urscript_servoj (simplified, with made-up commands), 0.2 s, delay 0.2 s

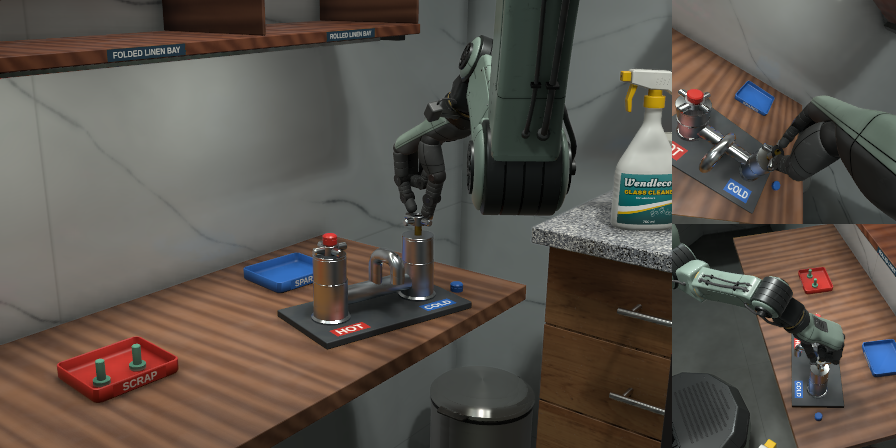R joints 65 12 97 23 -80 -39, 392 -448 167, 0 0 -100, 91 -41 0, 6, tips 19 38 148, 21 74 149, 8 52 90, -13 48 80. Torso joints 797. Camera -122 720 517, 48 -83 -29, -87 -49 -1
servoj([1.1351, 0.2088, 1.6924, 0.4056, -1.3956, -0.6753])
rq_move(242)
set_thumb([0.019, 0.038, 0.148])
set_index([0.021, 0.074, 0.149])
set_middle([0.008, 0.052, 0.090])
set_ring([-0.013, 0.048, 0.080])
set_torso([0.797])

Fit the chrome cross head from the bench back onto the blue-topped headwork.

servoj([1.1332, 0.2033, 1.6458, 0.4080, -1.3487, -0.6943])
rq_move(234)
set_thumb([0.020, 0.036, 0.148])
set_index([0.020, 0.077, 0.150])
